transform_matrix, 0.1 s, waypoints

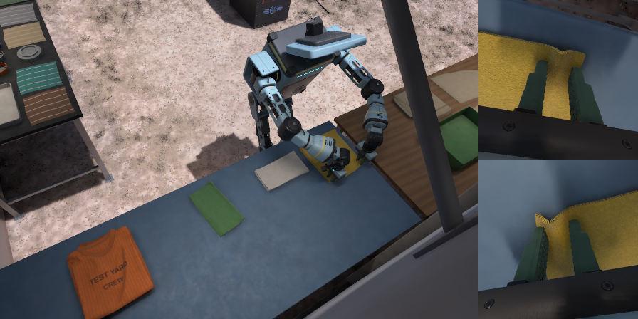R 609 -106 816, 0 0 -100, -100 2 0, 24. L 609 122 816, 1 0 -100, 100 -1 1, 23. Base. Camera 1059 -1100 2323, -45 34 -83, 53 85 6
right matrix: -0.017 -1.000 0.003 0.609 -1.000 0.017 0.004 -0.106 -0.004 -0.003 -1.000 0.816; gripper: 0.024
left matrix: 0.013 1.000 0.012 0.609 1.000 -0.013 0.000 0.122 0.000 0.012 -1.000 0.816; gripper: 0.023
base: 0.000 0.000 0.000

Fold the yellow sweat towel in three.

right matrix: -0.016 -1.000 0.004 0.607 -1.000 0.016 0.001 -0.107 -0.001 -0.004 -1.000 0.814; gripper: 0.018
left matrix: 0.011 1.000 0.003 0.608 1.000 -0.011 0.002 0.122 0.002 0.003 -1.000 0.815; gripper: 0.017
base: 0.000 0.000 0.001
